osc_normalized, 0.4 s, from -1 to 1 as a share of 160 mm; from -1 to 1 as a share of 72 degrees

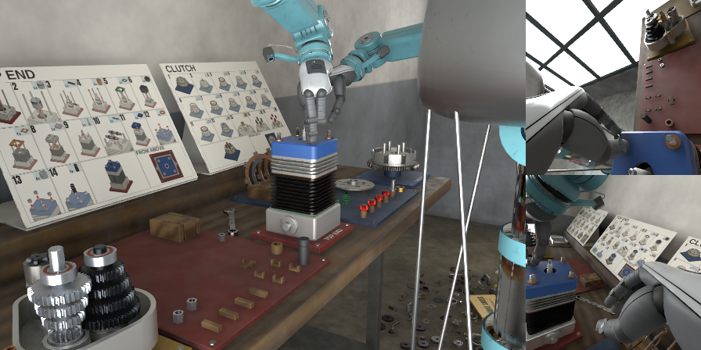R 515 -29 211, -32 39 -86, 52 84 19, 21, tips 15 29 125, 21 65 125, 4 65 125. L 367 129 201, 0 0 -100, 86 -51 0, 2, tips 16 -35 124, 16 -60 125, 7 -45 63. Base. Camera -312 704 340, 80 -55 -23, -57 -82 -1

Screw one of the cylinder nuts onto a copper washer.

[0.000, 0.000, 0.000, 0.000, 0.000, 0.000, 0.57, 0.000, 0.000, 0.000, 0.000, 0.000, 0.000, 0.000, 0.000, 0.000, -0.004, 0.007, 0.001, 0.002, 0.000, 0.402, 0.84, 0.004, 0.030, 0.001, 0.000, -0.026, 0.002, 0.000, 0.000, 0.000, 0.000, 0.000, 0.000]
